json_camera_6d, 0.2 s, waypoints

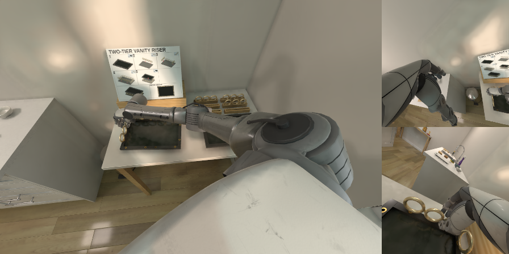R -408 -9 852, -15 58 80, -98 -17 -6, 17, tips 16 34 134, 25 67 136, 7 67 135, -11 68 131. L -477 -311 131, 0 61 79, 61 63 -48, 104, tips 9 10 133, 25 -112 135, 7 -113 135, -11 -113 131. Base. Head -38 52. Camera 1622, 0 -61 -79
{"right": {"position": [-0.408, -0.009, 0.852], "rotation": [-0.095, 0.794, -0.600, -0.984, -0.166, -0.063], "gripper": 0.017, "thumb": [0.016, 0.034, 0.134], "index": [0.025, 0.067, 0.136], "middle": [0.007, 0.067, 0.135], "ring": [-0.011, 0.068, 0.131]}, "left": {"position": [-0.477, -0.311, 0.131], "rotation": [0.791, -0.484, 0.374, 0.612, 0.628, -0.481], "gripper": 0.104, "thumb": [0.009, 0.010, 0.133], "index": [0.025, -0.112, 0.135], "middle": [0.007, -0.113, 0.135], "ring": [-0.011, -0.113, 0.131]}, "base": [0.000, 0.000, 0.000], "head": [-0.657, 0.915]}

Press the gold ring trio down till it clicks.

{"right": {"position": [-0.405, -0.006, 0.826], "rotation": [-0.095, 0.794, -0.601, -0.984, -0.166, -0.064], "gripper": 0.017, "thumb": [0.015, 0.034, 0.134], "index": [0.025, 0.067, 0.136], "middle": [0.006, 0.067, 0.135], "ring": [-0.011, 0.067, 0.131]}, "left": {"position": [-0.477, -0.311, 0.130], "rotation": [0.791, -0.484, 0.374, 0.612, 0.629, -0.480], "gripper": 0.104, "thumb": [0.009, 0.010, 0.133], "index": [0.025, -0.112, 0.135], "middle": [0.006, -0.113, 0.135], "ring": [-0.011, -0.113, 0.131]}, "base": [0.000, 0.000, 0.000], "head": [-0.657, 0.914]}
